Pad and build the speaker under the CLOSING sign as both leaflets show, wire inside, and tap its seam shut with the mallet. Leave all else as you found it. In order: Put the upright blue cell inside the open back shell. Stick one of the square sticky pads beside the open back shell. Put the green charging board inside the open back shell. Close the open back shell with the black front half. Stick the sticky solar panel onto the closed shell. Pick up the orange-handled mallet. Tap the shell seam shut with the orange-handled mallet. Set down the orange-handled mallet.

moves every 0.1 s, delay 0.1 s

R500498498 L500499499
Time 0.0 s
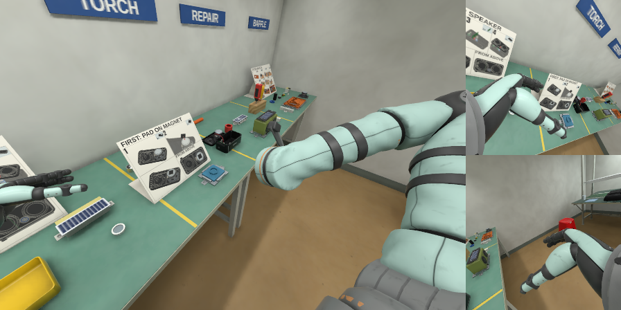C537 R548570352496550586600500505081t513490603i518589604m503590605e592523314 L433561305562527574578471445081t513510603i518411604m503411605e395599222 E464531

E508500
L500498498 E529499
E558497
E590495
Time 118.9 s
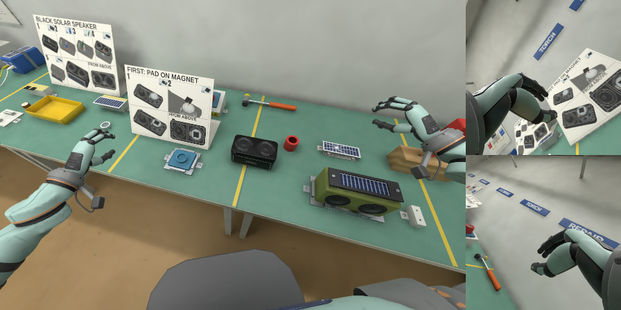C554 R597576339464557573475418552021t513523604i517556605m504557605e634555225 L416596327512558580489581443031t513482605i517439606m504439605e379595210 E492547

B489523443
B488526436
B487528430
B487529426
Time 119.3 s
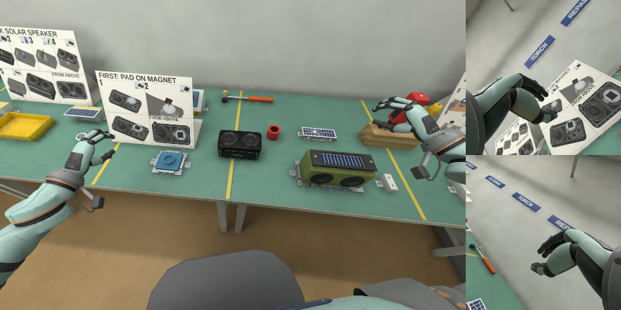C554 R597576339464557574475418551021t513523604i517556605m504557605e634555226 L416596327513558580490581443031t513482605i517439606m504439605e380595211 E492547

B487530424
B487530424
L499499499 B487529426
B487528430
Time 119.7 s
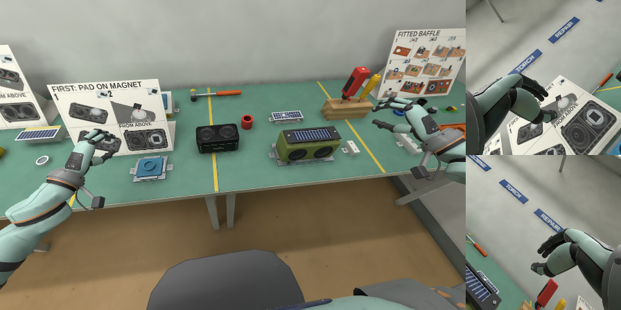C554 R597576339464557574475418551021t513523604i517556605m504557605e634555226 L416596327513558580490581443031t513482605i517439606m504439605e380595211 E492547

B488526436
B490522443
B491519451
B493515461
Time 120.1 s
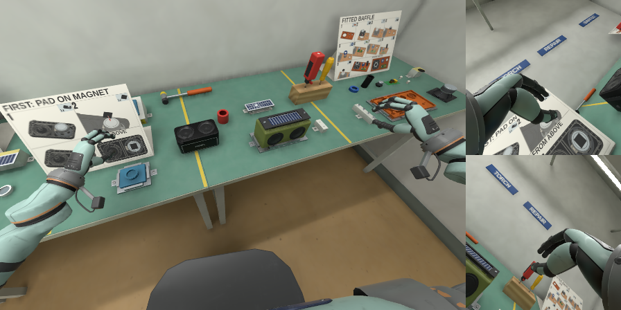C554 R597576339464557574475418551021t513523604i517556605m504557605e635555227 L416596327513558580490581443031t513482605i517439606m504439605e381595212 E492547

B495511472
B497507483
hold
hold
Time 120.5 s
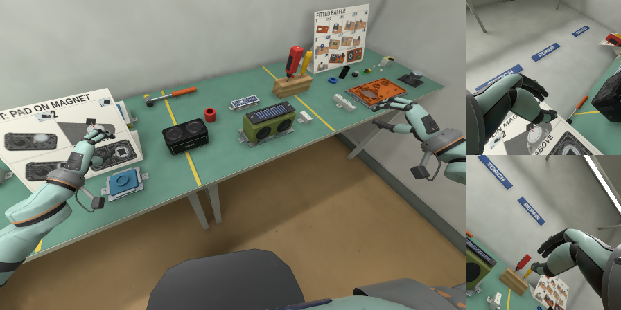C554 R597576339464557574475418551021t513523604i517556605m504557605e635555226 L416596327513558580490581443031t513482605i517439606m504439605e381595211 E492547

hold
hold
hold
hold
